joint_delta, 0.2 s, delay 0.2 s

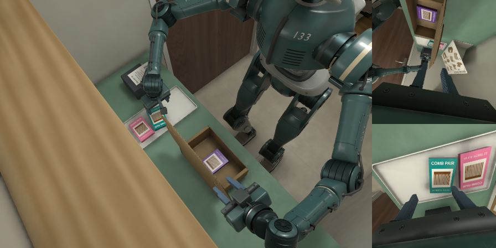R joints 63 46 -77 93 65 -91 138, 475 -275 72, 0 -17 -99, 100 -4 0, 83. L joints 62 32 -22 68 99 -105 -62, 550 200 329, -4 -82 -57, 100 -5 1, 35. Torso joints 439. Base. Camera 676 308 1060, -21 -39 -90, -76 64 -10

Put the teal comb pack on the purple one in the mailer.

R496469505415506508583500 L498500500500500501498500 T501 B500500500
